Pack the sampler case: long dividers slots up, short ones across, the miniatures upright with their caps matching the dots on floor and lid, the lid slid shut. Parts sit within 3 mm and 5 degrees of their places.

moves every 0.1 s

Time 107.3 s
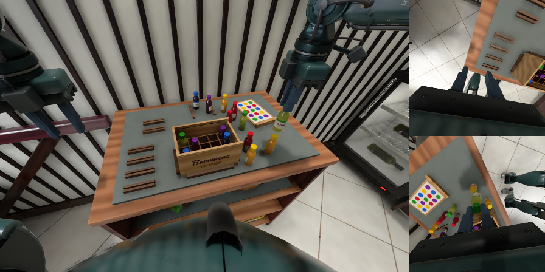C545 R555558339501600500494500400018e605500281 L425560313500600499594500534040e372525265 E505545

R455495493500518500500
R456498493500518500500
R458500493500516501500e474488509
R462500494501515501500
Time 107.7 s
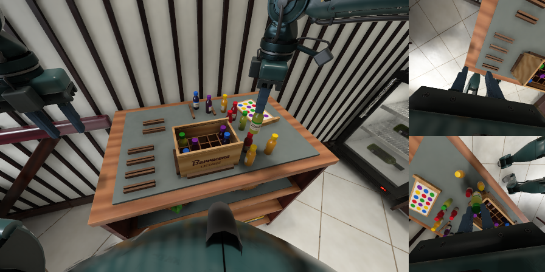C545 R536557336500600500469500405018e593495285 L425560313500600500594500534040e372525265 E505545

R468500495501513500500
R473500496500511500500
R478500498500509500500
R483500498500507501500
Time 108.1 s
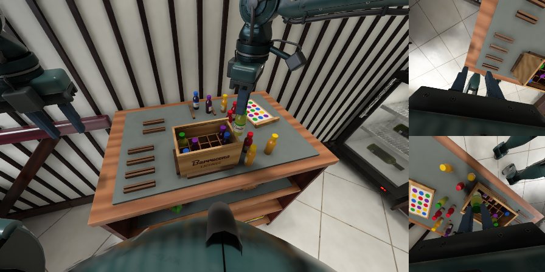C545 R525558334500600501454501411018e584492288 L425560313500600499594500534040e372525265 E505545

R488501498500505501500
R491503498500503500500 L500500500
R495505499
R499507500
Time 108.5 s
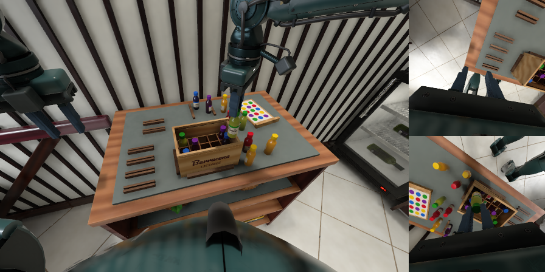C545 R521559334500600501450501413018e582492289 L425560313500600499594500534040e372525265 E505545

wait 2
R500500500
hold
R500502500
R500509500500501500500
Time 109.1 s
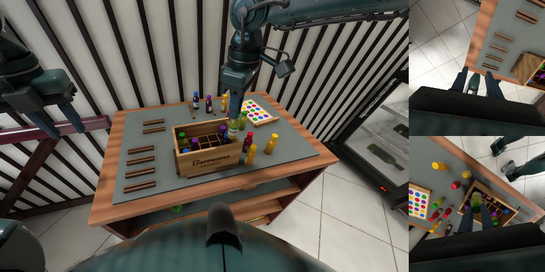C545 R522560334500600501450501413018e582493290 L425560313500600499594500534040e372525265 E505545

R499519500
R499529500501501500500
R500535500e498509507
R500531500
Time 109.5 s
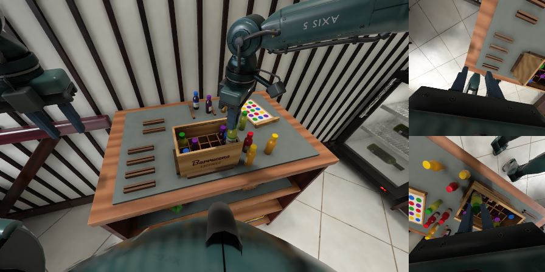C545 R521572334500600502449502414018e581496292 L425560313500600499594500534040e372525265 E505545

R500525499
R500525500
R500528500
R500524500
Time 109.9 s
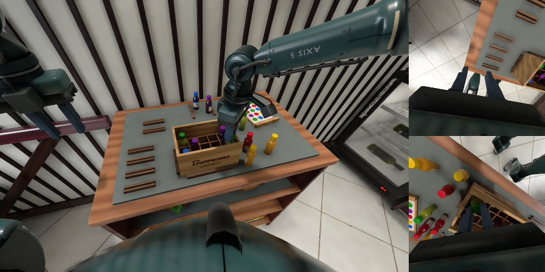C545 R521584334500600502449502414018e580501295 L425560313500600499594500534040e372525265 E505545

R500518499
R500510499
R500504500500500500510
R500501500500500500505
